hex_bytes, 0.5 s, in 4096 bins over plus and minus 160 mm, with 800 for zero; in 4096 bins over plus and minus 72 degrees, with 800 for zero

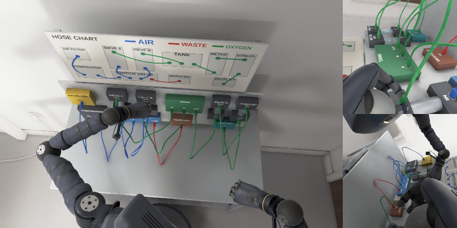R 254 987 133, 7 91 41, -99 0 16, 19, tips 15 23 124, 15 71 126, 6 44 74, -10 40 66, -21 39 59. L -131 1085 534, 9 71 70, -99 0 12, 1, tips 14 -35 124, 17 -57 125, 7 -45 63, -10 -43 56, -22 -42 51. Base. Camera 1442, 0 91 42, 100 1 0

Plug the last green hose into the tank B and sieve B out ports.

800800800800800800CD6800800800800800800800800800800800800800800800815814813800800800FFF800800800800800800800800800800800800800800800800800800
